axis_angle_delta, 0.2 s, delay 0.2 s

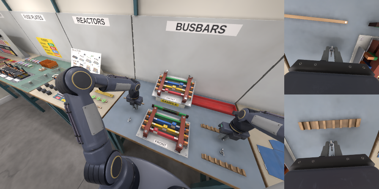R 450 -325 32, 0 0 -100, 3 -100 0, 16. L 454 259 31, 0 0 -100, 0 -100 0, 16. Base. Camera 50 32 616, 67 28 -69, 39 -92 0

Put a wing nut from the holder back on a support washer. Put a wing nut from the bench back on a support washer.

right position: 0.4 2.9 7.0; rotation: 0.00 0.00 1.00 14.3; gripper: 0.0
left position: 0.3 -1.9 7.0; rotation: 0.00 -0.01 1.00 14.0; gripper: 0.0
base: 0.0 0.0 0.0
